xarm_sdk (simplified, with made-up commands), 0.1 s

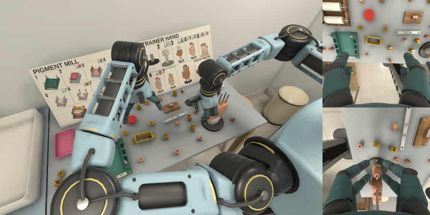R 354 86 132, 0 -8 -100, 100 -2 1, 26, tips 18 -21 131, 19 21 131, -19 21 131, -19 -21 131. L 401 340 236, 0 0 -100, 0 -100 0, 112, tips 19 66 131, 19 -66 131, -19 -66 131, -19 66 131. Base. Camera 60 401 676, 57 -23 -79, -41 -91 -3
right.set_servo_cartesian([354.1, 86.2, 132.2, 179.7, 4.6, 88.7])
right.set_gripper_position(195)
right.move_thumb(18.4, -20.8, 131.3)
right.move_index(18.6, 21.0, 131.3)
right.move_middle(-18.6, 21.3, 130.8)
right.move_ring(-18.6, -21.0, 131.0)
left.set_servo_cartesian([400.6, 339.9, 235.8, 180.0, 0.1, 0.0])
left.set_gripper_position(850)
left.move_thumb(18.6, 66.1, 131.0)
left.move_index(18.6, -66.1, 131.1)
left.move_middle(-18.6, -66.1, 131.0)
left.move_ring(-18.6, 66.1, 131.0)
base.move(0.0, 0.0, 0.0)

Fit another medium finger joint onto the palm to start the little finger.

right.set_servo_cartesian([347.4, 92.5, 171.4, 179.7, -0.4, 84.6])
right.set_gripper_position(196)
right.move_thumb(18.4, -20.9, 131.3)
right.move_index(18.6, 21.2, 131.2)
right.move_middle(-18.6, 20.9, 130.8)
right.move_ring(-18.6, -20.3, 130.9)
left.set_servo_cartesian([400.5, 340.0, 235.8, 180.0, 0.1, 0.0])
base.move(0.1, -0.1, 0.0)
